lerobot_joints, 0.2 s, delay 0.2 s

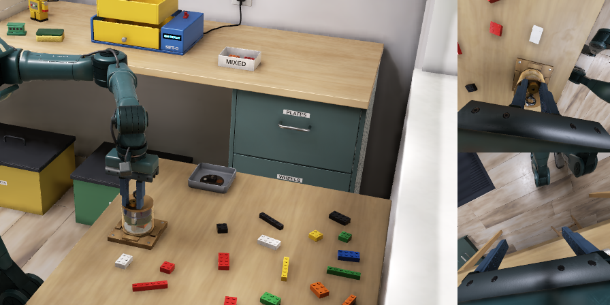R joints 97 65 -83 129 -79 98 -115, 341 -239 165, 0 0 -100, 0 100 0, 110. L joints 93 27 -93 79 -87 89 -28, 537 132 106, 0 0 -100, -98 -18 0, 25. Torso joints 281. Base. Camera 1274 -1007 946, -36 81 -46, 90 43 5
{"right_j1.pos": 96.8, "right_j2.pos": 64.5, "right_j3.pos": -83.1, "right_j4.pos": 129.0, "right_j5.pos": -79.4, "right_j6.pos": 98.2, "right_j7.pos": -114.6, "right_grip.pos": 100, "left_j1.pos": 92.7, "left_j2.pos": 27.3, "left_j3.pos": -92.8, "left_j4.pos": 78.8, "left_j5.pos": -87.4, "left_j6.pos": 89.1, "left_j7.pos": -28.4, "left_grip.pos": 23, "t1.pos": 281.1, "forward.pos": 0.0, "left.pos": 0.0, "turn_left.pos": 0.0}

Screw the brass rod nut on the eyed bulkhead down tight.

{"right_j1.pos": 96.6, "right_j2.pos": 64.6, "right_j3.pos": -83.2, "right_j4.pos": 129.1, "right_j5.pos": -79.7, "right_j6.pos": 98.0, "right_j7.pos": -114.6, "right_grip.pos": 100, "left_j1.pos": 92.9, "left_j2.pos": 27.1, "left_j3.pos": -93.5, "left_j4.pos": 78.3, "left_j5.pos": -87.4, "left_j6.pos": 88.5, "left_j7.pos": 19.8, "left_grip.pos": 23, "t1.pos": 283.2, "forward.pos": -0.1, "left.pos": 0.1, "turn_left.pos": 0.0}
